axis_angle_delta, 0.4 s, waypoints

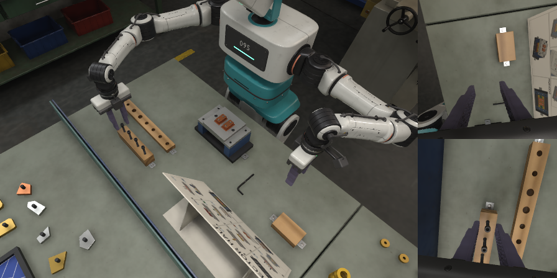R 601 -202 98, 1 1 -100, -100 -1 -1, 34. L 330 418 191, 0 0 -100, 100 0 0, 53. Base. Camera 820 542 983, -39 -42 -82, -74 67 1

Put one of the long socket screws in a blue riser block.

right position: 0.0 0.1 0.0; gripper: 0.0
left position: 0.0 0.0 0.0; rotation: -0.20 -0.97 0.15 0.1
